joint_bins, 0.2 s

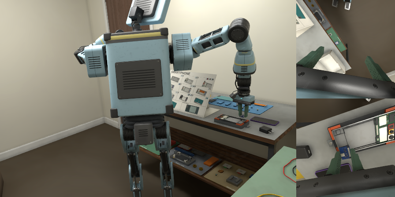R joints 64 132 -124 118 -94 23 -150, -44 -585 63, 1 0 -100, 76 65 1, 26. L joints 101 37 -66 111 -81 112 -104, 400 163 364, 0 0 -100, 0 100 0, 110. Torso joints 499. Base. Camera -1404 -127 613, 96 7 -29, 4 -100 -9

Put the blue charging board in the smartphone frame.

117 124 118 131 114 109 133 51 128 128 128 128 128 128 128 255 128 128 128 128
